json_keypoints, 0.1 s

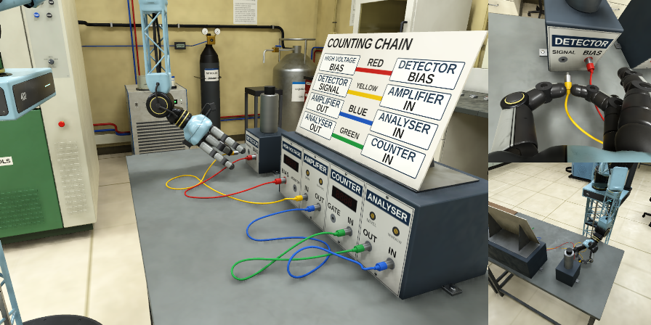R 688 184 56, 78 -17 -60, -9 -98 16, 6, tips 0 -18 158, 30 94 176, 0 11 160, -30 94 176. Camera 442 -917 418, 24 91 -33, 97 -26 0
{"arm": {"points": [594.6, 203.7, 128.7, 689.3, 196.4, 54.3, 687.1, 171.2, 58.3], "thumb": [0.0, -17.6, 158.4], "index": [30.3, 94.4, 176.2], "middle": [0.0, 11.3, 160.4], "ring": [-30.3, 94.4, 176.2]}}

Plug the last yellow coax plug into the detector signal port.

{"arm": {"points": [606.5, 208.3, 125.5, 701.0, 198.8, 51.6, 699.3, 179.1, 54.6], "thumb": [0.0, -10.6, 154.2], "middle": [0.0, -0.1, 153.4], "ring": [-30.3, 94.3, 176.3]}}
